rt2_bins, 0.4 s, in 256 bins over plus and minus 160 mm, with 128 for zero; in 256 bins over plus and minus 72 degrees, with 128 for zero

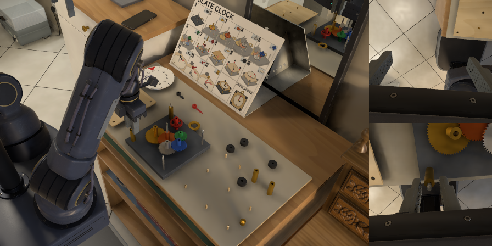R 346 -42 88, -1 0 -100, 1 -100 0, 26. L 364 341 338, 0 0 -100, 0 -100 0, 110. Base. Camera -46 -748 914, 46 53 -71, 76 -65 1

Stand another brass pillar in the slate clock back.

0 153 81 159 128 128 128 181 128 128 128 128 128 128 0 128 128 128
